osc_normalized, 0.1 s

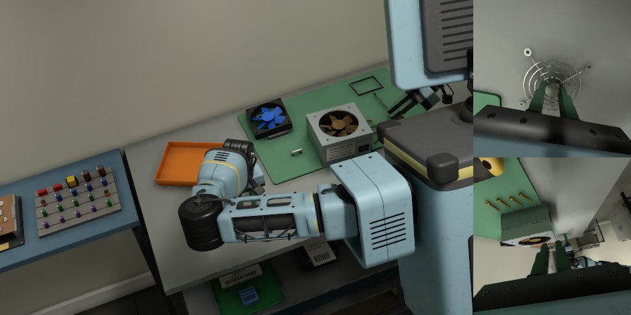R 480 -41 152, 1 81 -59, -100 2 1, 14. L 422 430 22, 0 0 -100, -6 100 0, 26. Base. Camera -572 575 1235, 69 -10 -71, -26 -96 -13

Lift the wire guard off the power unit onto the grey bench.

[0.000, 0.000, 0.000, 0.000, 0.000, 0.000, 0.74, 0.002, 0.002, -0.002, 0.000, 0.000, 0.000, 0.68, 0.000, 0.000, 0.000]
